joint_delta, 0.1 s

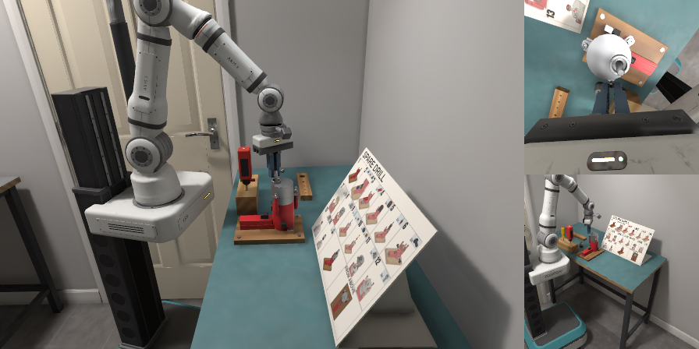R joints -11 9 128 0 43 56, 432 71 185, 0 0 -100, -71 -70 0, 8. Torso joints 535. Camera 667 -790 564, -28 88 -39, 96 28 -5

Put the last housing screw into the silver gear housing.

R500502501500497500492
